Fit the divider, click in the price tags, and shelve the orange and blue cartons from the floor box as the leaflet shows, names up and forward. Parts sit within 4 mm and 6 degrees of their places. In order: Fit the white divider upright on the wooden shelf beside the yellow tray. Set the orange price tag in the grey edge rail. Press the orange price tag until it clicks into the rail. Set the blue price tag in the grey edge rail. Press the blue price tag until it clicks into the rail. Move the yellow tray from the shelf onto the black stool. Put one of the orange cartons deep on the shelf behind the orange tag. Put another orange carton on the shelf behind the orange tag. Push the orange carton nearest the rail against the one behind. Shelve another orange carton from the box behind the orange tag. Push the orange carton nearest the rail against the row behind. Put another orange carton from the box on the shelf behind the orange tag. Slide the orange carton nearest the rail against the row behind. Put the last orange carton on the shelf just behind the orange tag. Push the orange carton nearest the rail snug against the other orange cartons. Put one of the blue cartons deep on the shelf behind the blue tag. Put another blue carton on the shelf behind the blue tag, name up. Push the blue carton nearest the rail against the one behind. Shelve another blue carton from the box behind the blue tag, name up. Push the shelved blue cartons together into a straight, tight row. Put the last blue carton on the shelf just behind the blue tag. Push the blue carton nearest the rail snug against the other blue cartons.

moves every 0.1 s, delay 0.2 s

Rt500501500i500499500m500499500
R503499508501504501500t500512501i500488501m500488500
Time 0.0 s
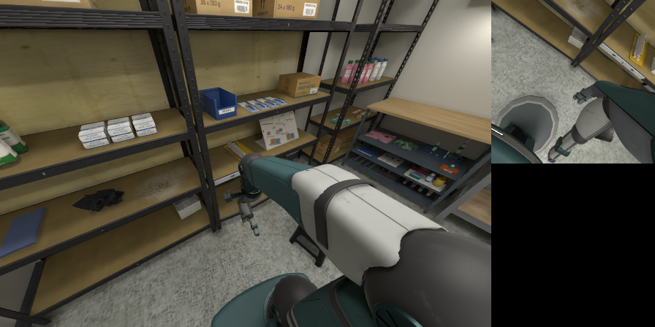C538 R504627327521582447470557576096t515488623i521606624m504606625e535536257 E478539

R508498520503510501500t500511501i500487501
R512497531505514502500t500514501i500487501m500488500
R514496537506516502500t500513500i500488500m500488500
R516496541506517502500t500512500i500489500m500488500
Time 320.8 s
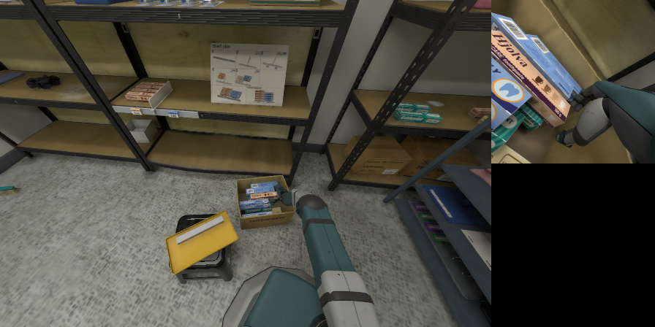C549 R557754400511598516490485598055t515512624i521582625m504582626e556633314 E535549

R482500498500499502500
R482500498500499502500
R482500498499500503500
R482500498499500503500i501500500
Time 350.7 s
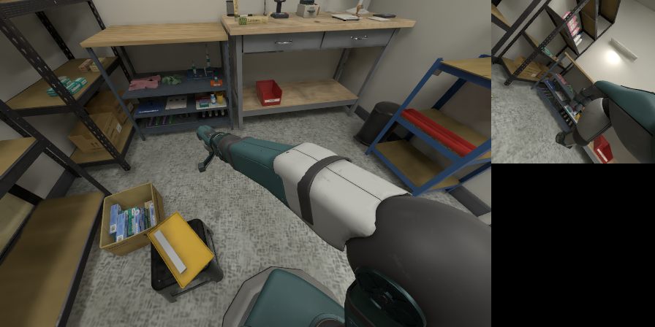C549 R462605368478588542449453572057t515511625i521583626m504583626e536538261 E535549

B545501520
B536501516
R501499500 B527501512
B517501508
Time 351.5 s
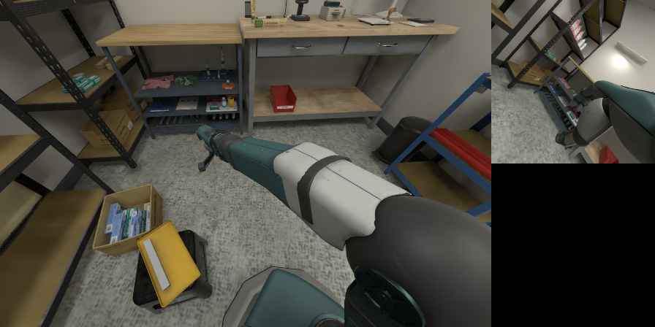C549 R462605368478588542450453572057t515511625i521583626m504583626e535538259 E535549

B506500506
B510500512
B515500519
B521501526
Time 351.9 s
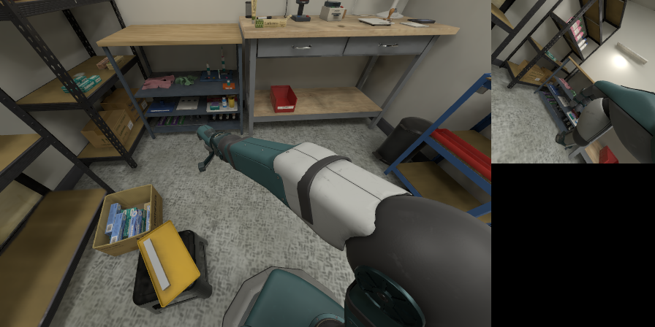C549 R462605368478588542450453572057t515511625i521583626m504583626e535538259 E535549

R499500500 B527501532
B532501536
B536501541
B541502548
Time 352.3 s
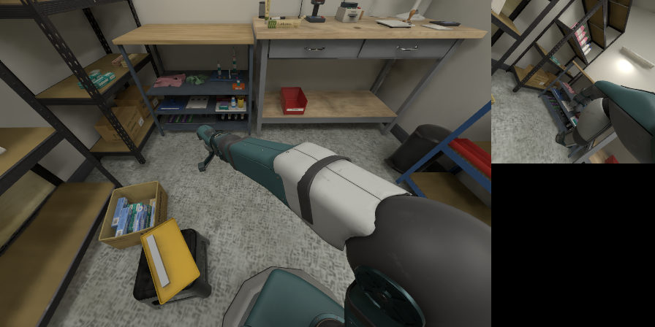C549 R462605368478588542449453572057t515511625i521583626m504583626e534538259 E535549

B545502554
B550503558
R500500499 B554503562
R499500499 B557503566
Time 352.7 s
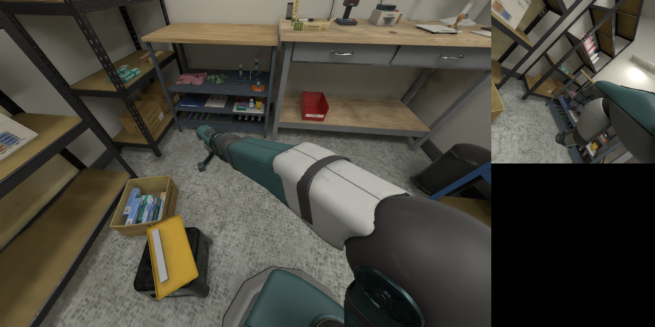C549 R462605368478588542449453572057t515511625i521583626m504583626e535538261 E535549

B560504570
B563505575
B565505577
B568505578
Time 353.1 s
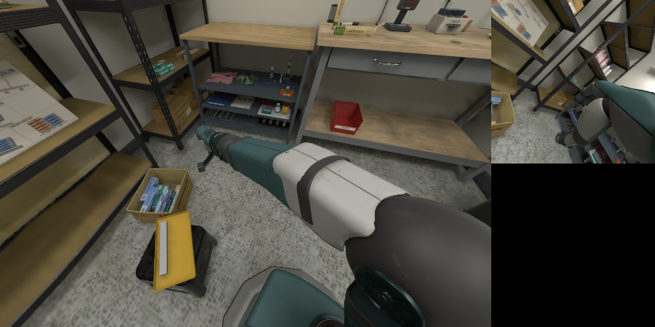C549 R462605368478588542449453572057t515511625i521583626m504583626e534538259 E535549

R500500500500500500500 B570505580
B571506583
B572506584
R499500499 B573506584
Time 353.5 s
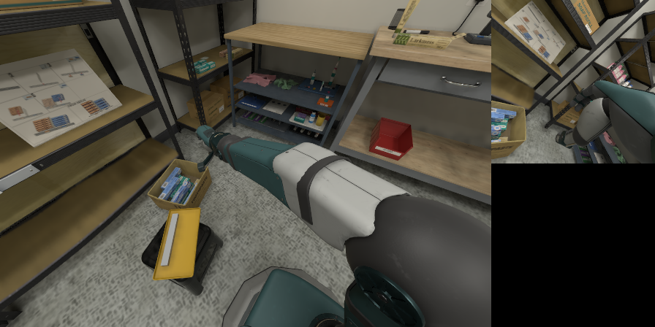C549 R462605368478588542449453572057t515511625i521583626m504583626e535538261 E535549

B573506584
B572506585
B572506584
B571506582
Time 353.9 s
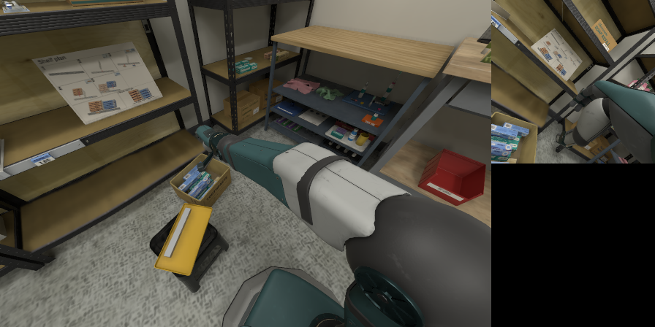C549 R462605368478588542449453572057t515511625i521583626m504583626e535538262 E535549

B570506581
B568506578
B566506575
R500500500 B563505571
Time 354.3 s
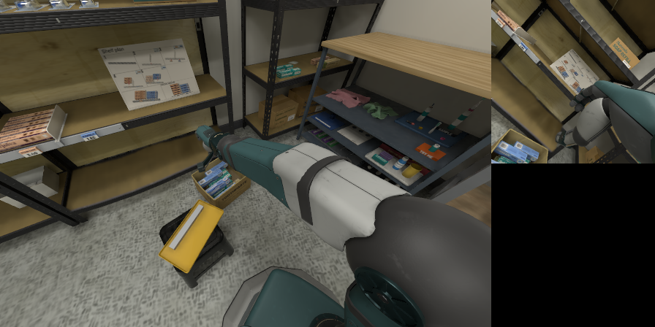C549 R462605368478588542449453572057t515511625i521583626m504583626e535538261 E535549

B560505568
B556505565
B553504560
R500500500 B549503552
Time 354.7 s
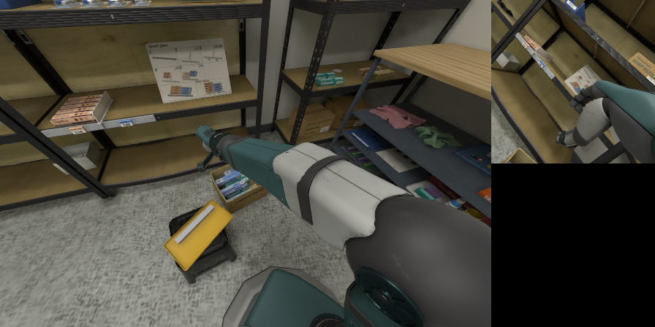C549 R462605368478588542449453572057t515511625i521583626m504583626e534538259 E535549

B545503547
B540503544
R500500500 B536502538
B531502530
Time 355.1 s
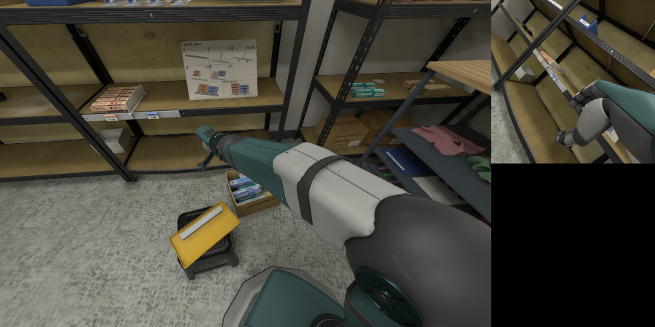C549 R462605368478588542449453572057t515511625i521583626m504583626e534538259 E535549

R501499500 B526501524
R500499500 B520501518
R502500501 B515501512
B510501508
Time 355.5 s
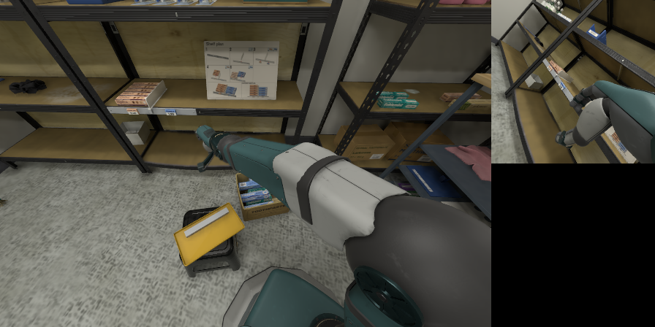C549 R462605368478588542449453572057t515511625i521583626m504583626e535538259 E535549

B505501504
hold
hold
hold
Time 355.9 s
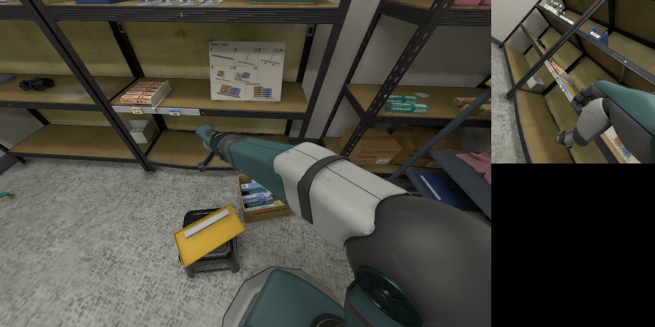C549 R462606368478588542450453572057t515511625i521583626m504583626e535538259 E535549

R506513503499501500500 B500500500
R512527506498503499500
R517539509497504499500
R520543510497504499500
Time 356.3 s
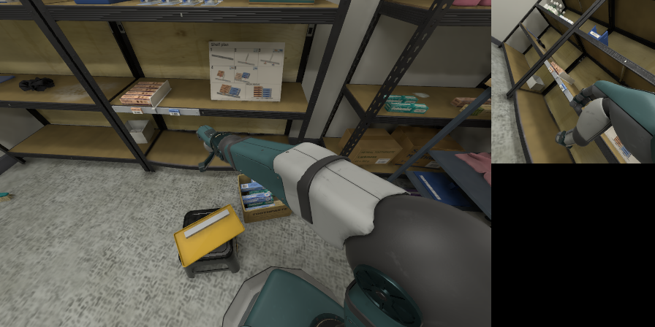C549 R464609369479589541450454574057t515511625i521583626m504583626e534539261 E535549

R522547510496504498500
R522547511496504498500
R521547511496505499500
R522547511497505499500
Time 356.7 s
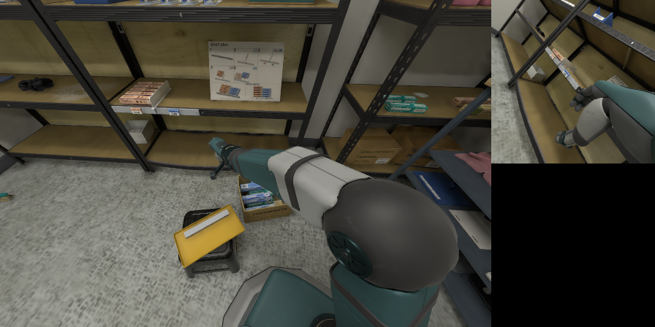C549 R473631374484591537454460579057t515511625i521583626m504583626e532543269 E535549

R522547511497505499500
R522547511496505499500
R522546511496504499500
R522546511497504499500
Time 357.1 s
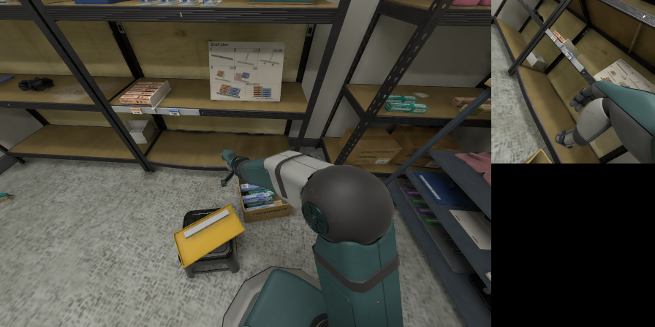C549 R483651378487594533460465585057t515511625i521583626m504583626e530551280 E535549

R522547510497504499500
R522547510496505499500
R522546511496505499500
R522546511496505499500
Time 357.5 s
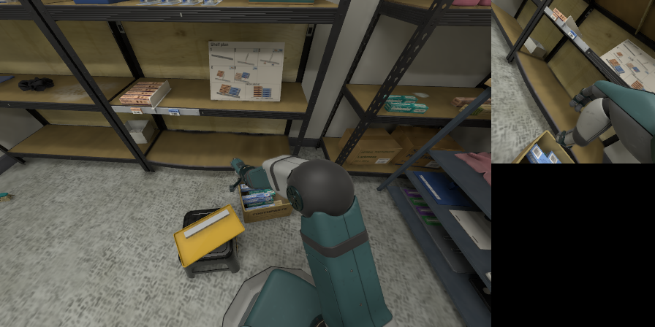C549 R492672382491595529465470589057t515511625i521583626m504583626e529561292 E535549

R522546511497504499500
R522546511497504499500
R522546511497505499500
R522547511496505500500
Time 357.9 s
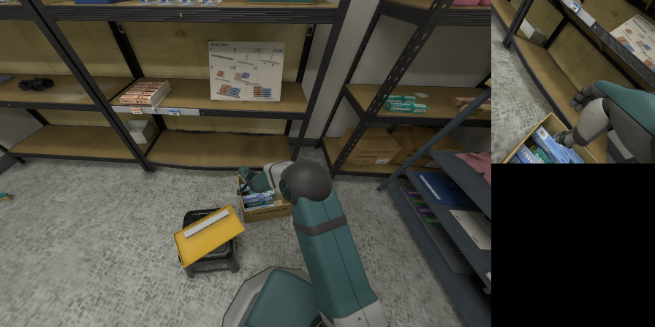C549 R501692387494597524471476592057t515511625i521583626m504583626e530574302 E535549

R522547510496505500500
R522546510497504499500
R522546511497504499500
R522545511497504500500
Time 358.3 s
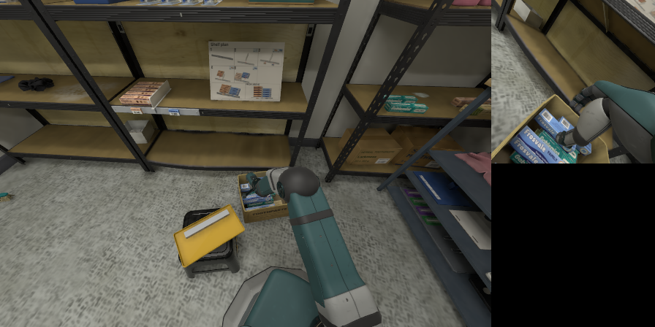C549 R509710390495598519477481595057t515511625i521583626m504583626e533591310 E535549

R518538509497504500500
R515529507498503500500
R509516503
hold
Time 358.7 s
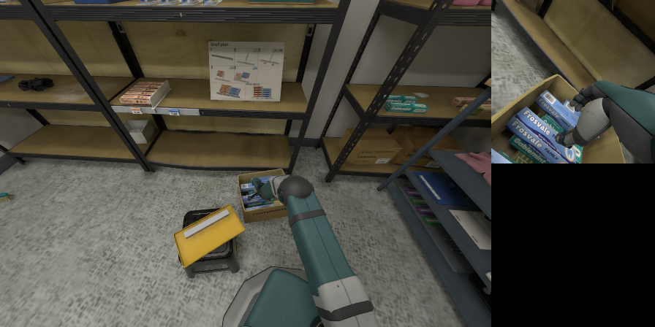C549 R517728394497599514482486597057t515511625i521583626m504583626e537606314 E535549

R501499501500500500500
hold
hold
hold
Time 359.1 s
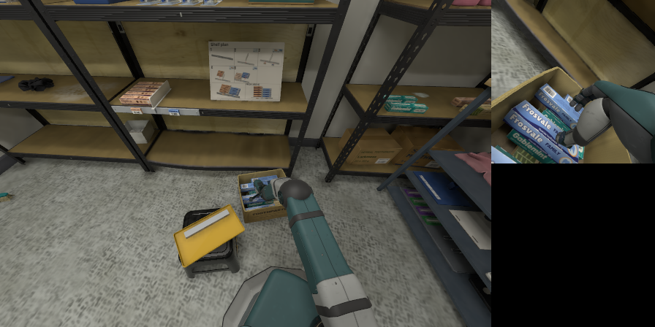C549 R518730395497599514483486598057t515511625i521583626m504583626e537608314 E535549

R500511501495500499500t501500500
R500523503489501499500
R500530503486501499500
R500530503486501498500
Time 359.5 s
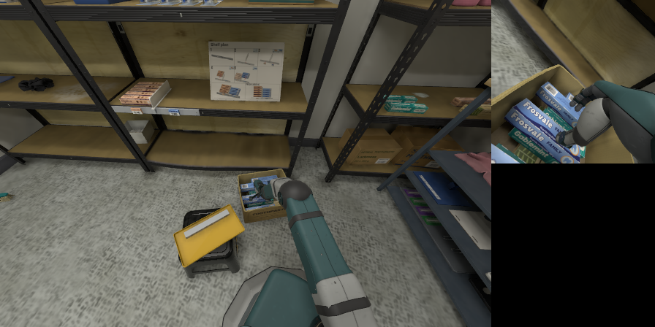C549 R519737395498600503484497599057t515511625i521583626m504583626e537612315 E535549

R500527503489501499500
R500522502493501499500
R500518501496501500500
R500516500
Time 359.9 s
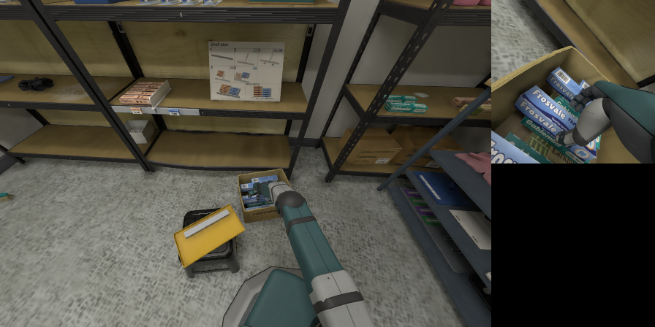C549 R519748396500599488485512598057t515511625i521583626m504583626e537627314 E535549

R500515500
R500514500
R500509500
hold
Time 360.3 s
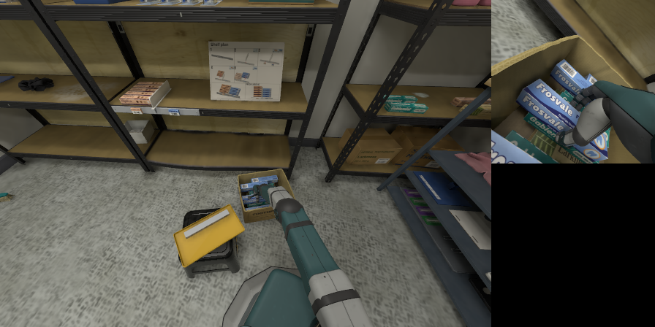C549 R518754396500599487486513598057t515511625i521583626m504583626e538636312 E535549

hold
Rt500505500i500495500m500494500
hold
Ri500495500m500494500
Rt500504500i500495500m500494500
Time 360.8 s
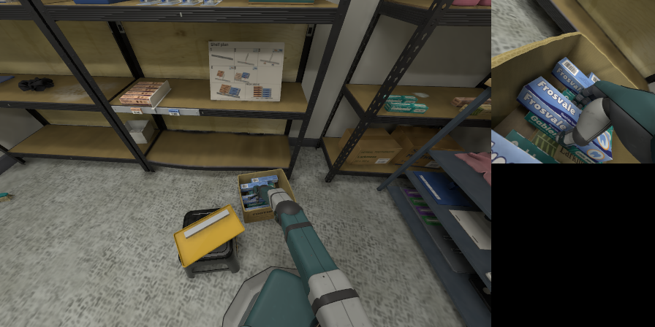C549 R518754396500599488486512598050t515514625i521579626m504579626e538637312 E535549

Rt500504500i500494500m500494500
Rt500504500i500494500m500499499
R500500500t500501500i500499500m500498499
Rt500506499i500497499m500497499
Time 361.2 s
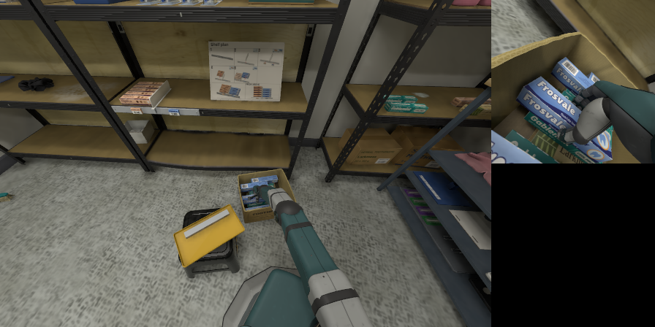C549 R518754396500599488486512598044t515516625i521574626m504575626e538637312 E535549

Rt500511498i500494499m500495499
Rt501514497i500492498m500494498
Rt501513498
Rt501513498i500491498m500493498
hold
Rt501514498
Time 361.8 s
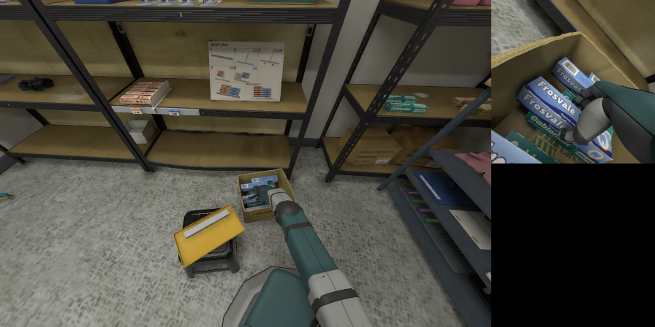C549 R518754396500599488486512598041t515518624i521574625m504574625e538637312 E535549

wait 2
R501489500
R501478500
R501466501
R501459501
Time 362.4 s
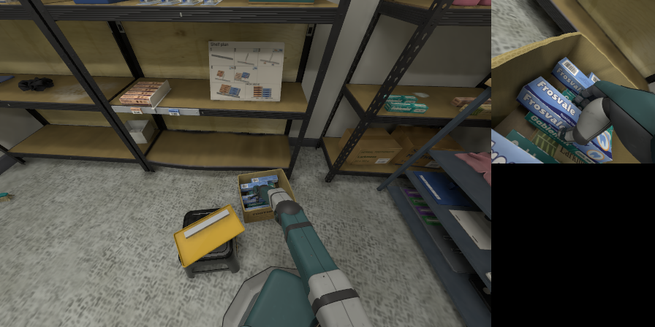C549 R519751396500599488486512598041t516517624i521573625m504574625e537631313 E535549

R501451501
R500448500
R498447498
R495447495500499500500
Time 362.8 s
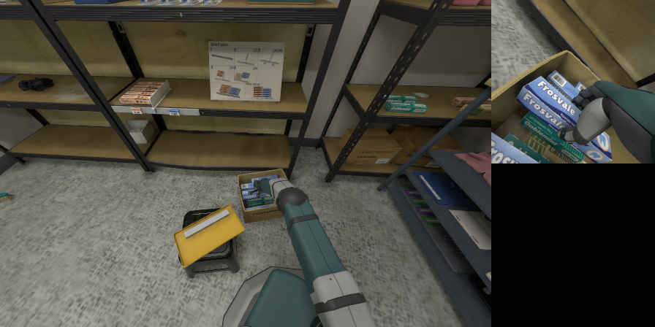C549 R519734396500599488486512598041t516517624i521573625m504574625e537611314 E535549

R491449490501498500500
R486450486502497500500
R483452483502496500500
R482453482502496500500
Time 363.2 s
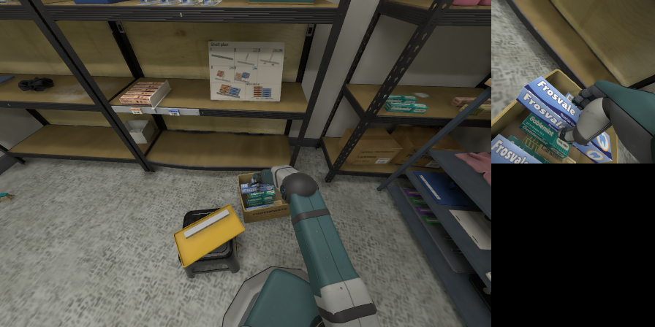C549 R516712393500599490484510598041t516517624i521573625m504573625e536590310 E535549

R482453482502496501500
R481453482502496501500
R481453482502496501500
R481453481502496501500
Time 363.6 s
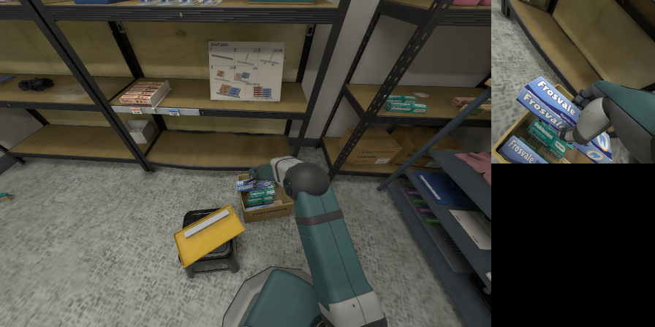C549 R509691385500600494478506597041t516517624i521573625m504573625e534571301 E535549

R481453481502496501500
R481454481503496501500
R481454482503496501500
R481453482502496501500
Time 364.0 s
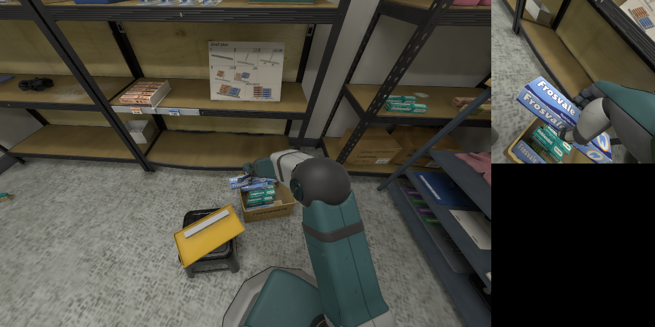C549 R501672378499600498472501596041t516517624i521573625m504573625e533557289 E535549

R482453482502496501500
R482453481502496501500
R481453481502495501500
R481453482502495501500
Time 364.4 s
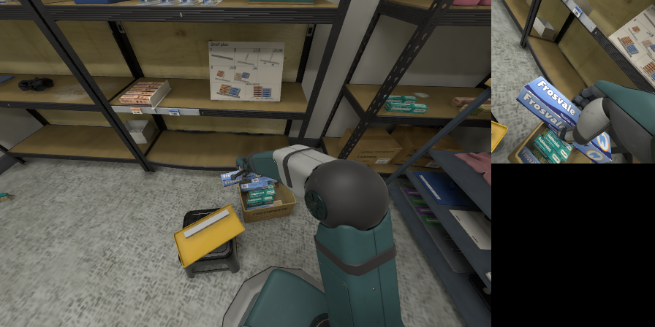C549 R493649369497600503466496594041t516517624i521573625m504573625e534546275 E535549

R482454481502496501500
R481454481503496502500
R481453482503495502500t500514498m501495500
R481453481502495501500
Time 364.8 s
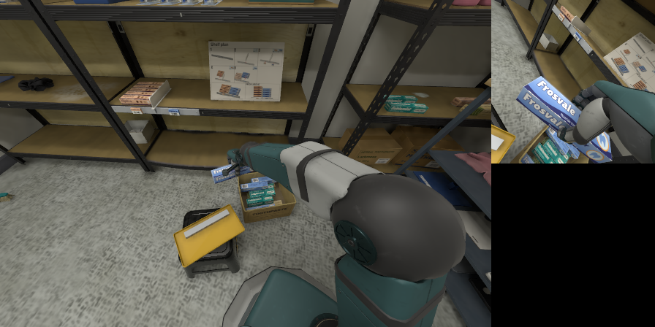C549 R485629361494600506460492591041t516517624i521573625m504573625e537539263 E535549

R482454481502495501500
R482456482502495502500
R485461484502496502500
R488470488501497501500
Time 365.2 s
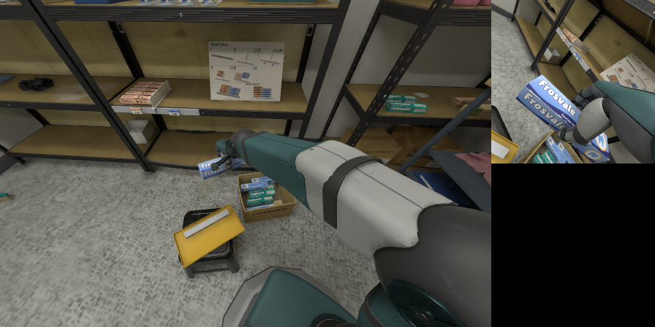C549 R478612355493599509454488588041t515517624i521573625m505574626e540535252 E535549

R493483493
hold
hold
hold
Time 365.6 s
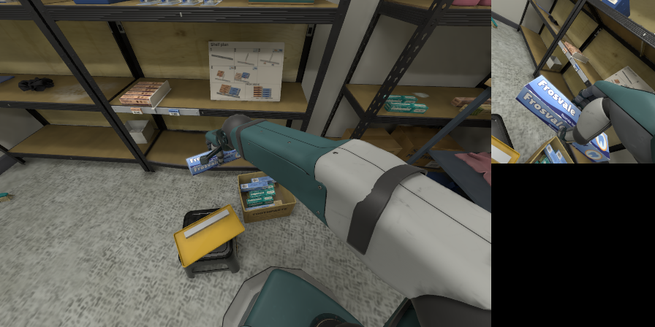C549 R474602350491599510451487586041t515517624i521573625m505574626e541534249 E535549

hold
hold
B496500495
B489500487
B481500477
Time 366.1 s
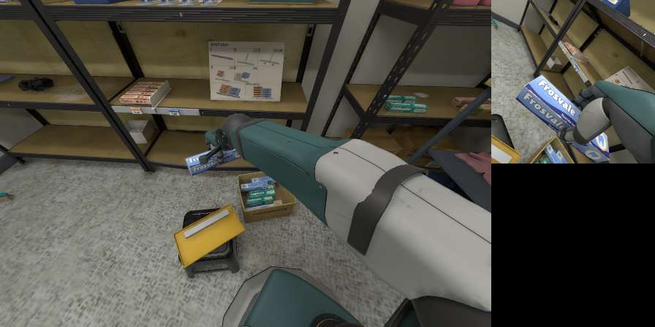C549 R474602350491599510451487586041t515517624i521573625m505574626e541534248 E535549

B474501468
R501499500 B466501459
Rt501514498i499492499m500494498 B459502452
B453502444
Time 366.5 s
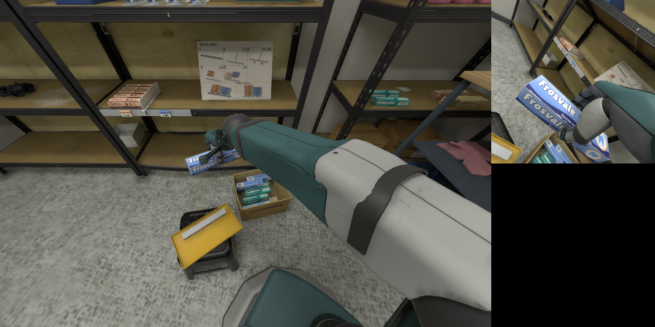C549 R474602350491599510451487586041t515517624i521573625m505574626e541534248 E535549

R501499500 B449503437
B444503432
B439504427
R500499500 B436505423
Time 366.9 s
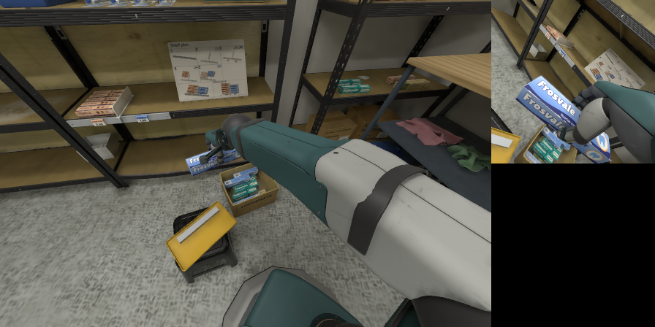C549 R474602350491599510451487586041t516517624i521573625m504573626e542534251 E535549

B434505419
B433505420
B433505420
R501499500 B433505419
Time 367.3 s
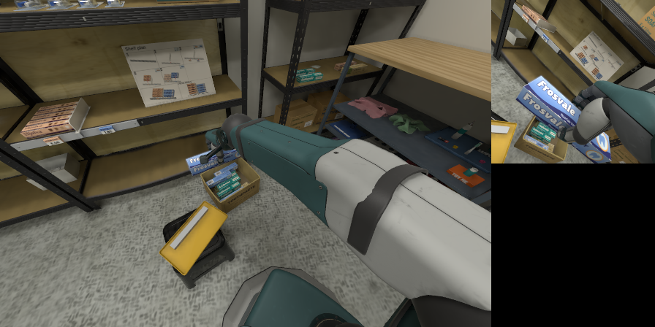C549 R474602351491599510451487586041t516517624i521573625m504573626e541534249 E535549

B435505421
B438505424
B441505428
B445504435
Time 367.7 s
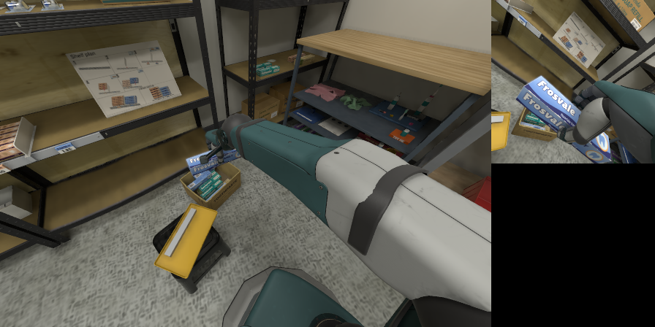C549 R474602351491599510451487586041t516517624i521573625m504573626e541534249 E535549

B449504441
R500499500 B455503448
B462503455
B469502464
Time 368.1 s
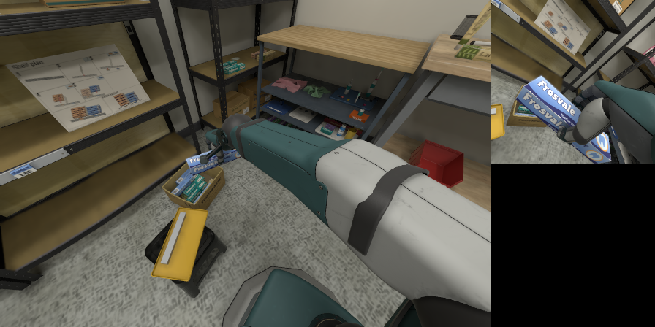C549 R474602351491599510451487586041t516517624i521573625m504573626e541534249 E535549

R500500500 B476502473
B483501483
R499499500 B491501491
hold
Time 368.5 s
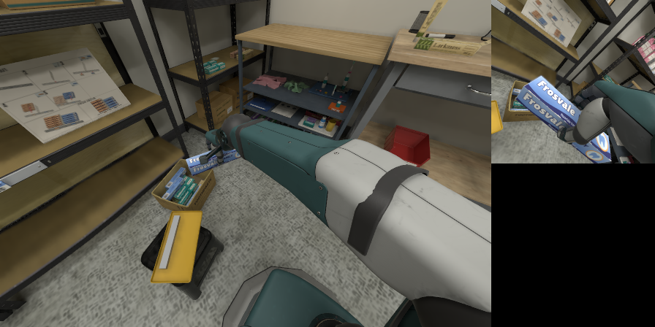C549 R474602350491599510451487586041t516517624i521573625m504573626e541534249 E535549

hold
R501500500
hold
hold
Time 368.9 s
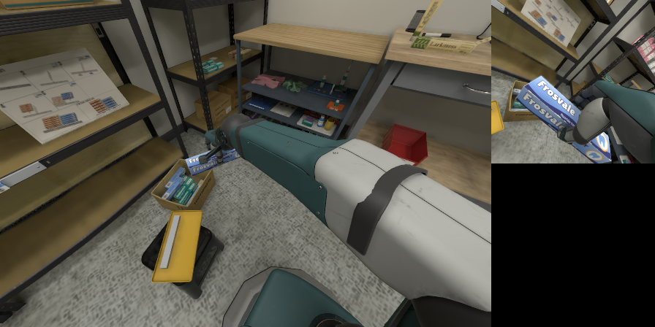C549 R474602350491599510451487586041t516517624i521573625m504573626e541534249 E535549

hold
hold
hold
hold
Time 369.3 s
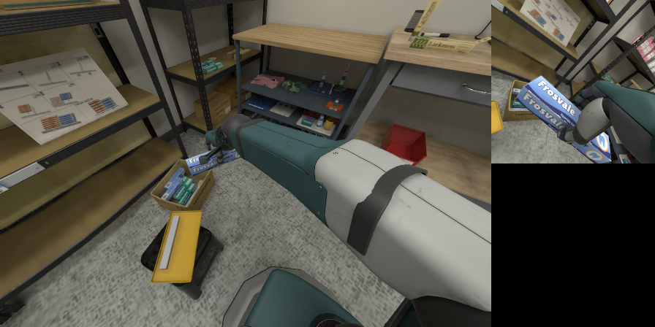C549 R474602350491599510451487586041t516517624i521573625m504573626e541534249 E535549

B499500499
B495500495
B490500489
B484500484
B479500481
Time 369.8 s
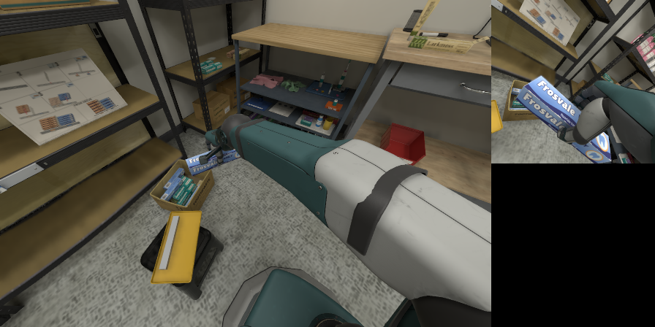C549 R474602350491599510451487586041t516517624i521573625m504573626e541534248 E535549

B473500476
R501499500 B468500471
B464501464
B459501457
